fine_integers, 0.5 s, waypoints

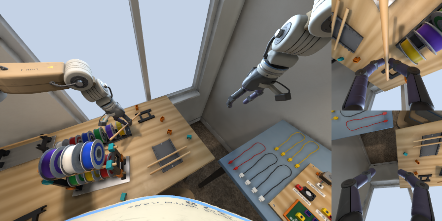R 417 -271 1106, 17 0 -99, -28 96 -5, 52, tips 0 -34 146, 0 34 147. L 430 217 929, 8 -21 -97, 29 94 -18, 5, tips 0 11 146, 0 -11 147. Base. Camera 99 2 1406, 67 2 -74, 3 -100 0
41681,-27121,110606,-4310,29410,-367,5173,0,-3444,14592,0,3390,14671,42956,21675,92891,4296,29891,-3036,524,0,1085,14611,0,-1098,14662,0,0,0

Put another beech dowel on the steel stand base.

41678,-27129,110605,-4266,29399,-293,5189,0,-3414,14617,0,3359,14670,40560,34607,94891,-3841,30468,-1070,0,0,442,14378,0,-6,14234,2,-11,-7
